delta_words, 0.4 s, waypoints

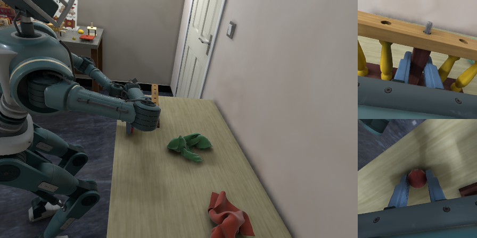R -120 675 890, 1 100 0, 17 0 99, 31. L -26 615 1077, 98 19 9, 9 0 -100, 23. Base. Camera 696, 9 54 84, 98 -17 0

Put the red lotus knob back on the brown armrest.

R right 15 up 87 away 30 ccw 23 close 31 L right 1 down 1 away 1 tipaway 0 close 22 B500500500
